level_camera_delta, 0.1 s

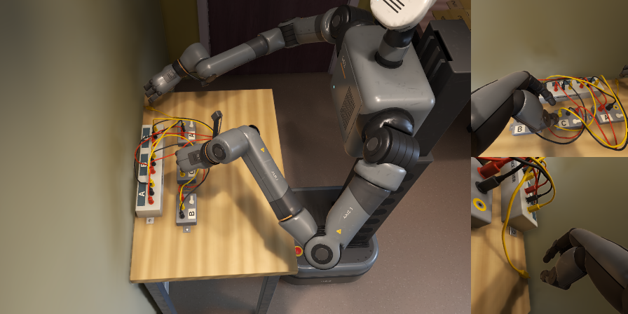R -280 1109 970, -59 80 13, -56 -29 -78, 6, tips 16 31 123, 25 62 125, 6 44 74, -13 40 67. L -114 998 646, -2 86 50, 96 -13 26, 6, tips 17 -31 124, 25 -62 125, 6 -44 75, -13 -40 67. Base. Camera 1187, 1 84 54, 100 -1 0

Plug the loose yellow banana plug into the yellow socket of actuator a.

R493514501511491507499t499500500i500499500m500500500r500500500 L500500500500500500501t500500500i500500500m500500500r500500500 B500500500
